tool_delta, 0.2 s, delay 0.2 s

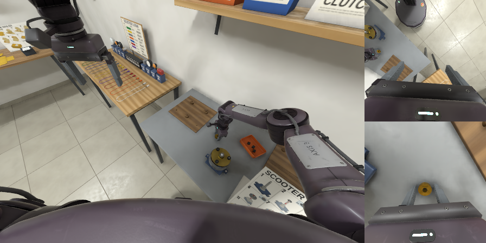R 246 740 436, 1 100 0, -14 0 99, 46. L -258 227 333, 0 100 0, -100 0 5, 110. Base. Camera 756, 0 80 61, 100 0 0

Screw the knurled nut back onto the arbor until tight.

R500499501500500500479 L500500500
